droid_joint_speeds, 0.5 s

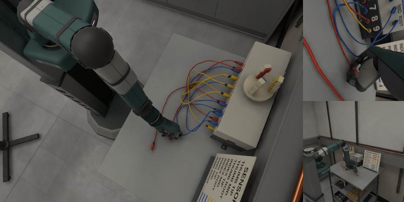R joints 20 67 107 -39 -40, 561 -195 -2, 9 -44 -89, 98 18 1, 0, tips 18 36 105, 19 58 107, 7 44 66. Torso joints 809. Base. Camera 642 -305 945, -22 25 -94, 94 33 -13

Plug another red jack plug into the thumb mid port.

[-0.11, -0.42, 0.45, 0.01, -0.06, 1.00, -0.002, -0.017, 0.012, -0.004, 0.015, 0.011, 0.000, 0.002, -0.005, 0.000, 0.000, 0.000, 0.000]
